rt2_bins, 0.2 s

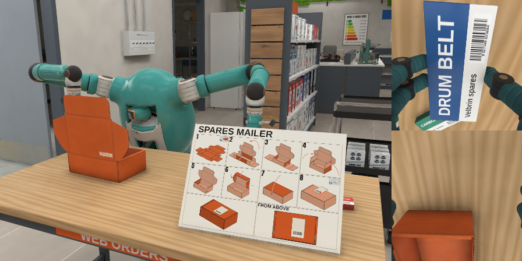R 430 -180 144, 9 1 -100, -98 16 -8, 126, tips 0 -75 146, 12 74 147, -12 74 147. L 349 591 83, 2 -1 -100, 100 -1 2, 52, tips 0 34 145, 12 -35 146, -12 -35 146. Base. Camera 1725 821 501, -92 -31 -24, -32 95 -1

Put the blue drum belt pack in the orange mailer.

0 128 128 128 128 128 128 1 128 128 128 128 128 128 128 128 128 135 104 138 128 128 125 179 128 128 128 128 128 128 128 128 128 128 128 128
